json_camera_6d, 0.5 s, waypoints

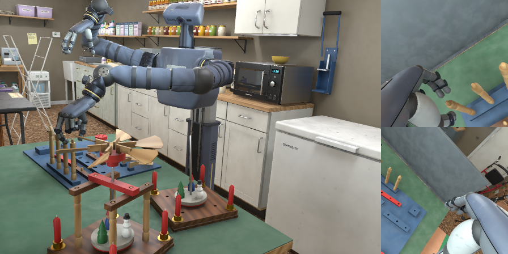R -463 -319 1393, -5 97 24, -66 15 -74, 96, tips 15 -12 123, 21 106 124, 4 106 125, -13 107 122, -28 104 102. L -371 34 1036, -5 97 24, 75 -12 65, 32, tips 14 -23 124, 24 -70 125, 7 -70 125, -10 -40 66, -21 -39 59. Base. Camera 466, 5 -97 -24
{"right": {"position": [-0.463, -0.319, 1.393], "rotation": [0.753, 0.199, -0.627, -0.656, 0.150, -0.740], "gripper": 0.096, "thumb": [0.015, -0.012, 0.123], "index": [0.021, 0.106, 0.124], "middle": [0.004, 0.106, 0.125], "ring": [-0.013, 0.107, 0.122], "little": [-0.028, 0.104, 0.102]}, "left": {"position": [-0.371, 0.034, 1.036], "rotation": [-0.657, -0.214, 0.722, 0.752, -0.118, 0.649], "gripper": 0.032, "thumb": [0.014, -0.023, 0.124], "index": [0.024, -0.070, 0.125], "middle": [0.007, -0.070, 0.125], "ring": [-0.010, -0.040, 0.066], "little": [-0.021, -0.039, 0.059]}, "base": [0.000, 0.000, 0.000]}

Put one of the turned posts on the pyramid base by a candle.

{"right": {"position": [-0.463, -0.319, 1.392], "rotation": [0.753, 0.199, -0.627, -0.656, 0.150, -0.740], "gripper": 0.096, "thumb": [0.015, -0.012, 0.123], "index": [0.021, 0.106, 0.124], "middle": [0.004, 0.106, 0.125], "ring": [-0.013, 0.107, 0.122], "little": [-0.028, 0.104, 0.102]}, "left": {"position": [-0.372, 0.065, 1.043], "rotation": [-0.657, -0.216, 0.722, 0.752, -0.116, 0.649], "gripper": 0.022, "thumb": [0.015, -0.028, 0.124], "index": [0.024, -0.064, 0.125], "middle": [0.007, -0.064, 0.125], "ring": [-0.010, -0.040, 0.066], "little": [-0.021, -0.039, 0.059]}, "base": [0.000, 0.000, 0.000]}
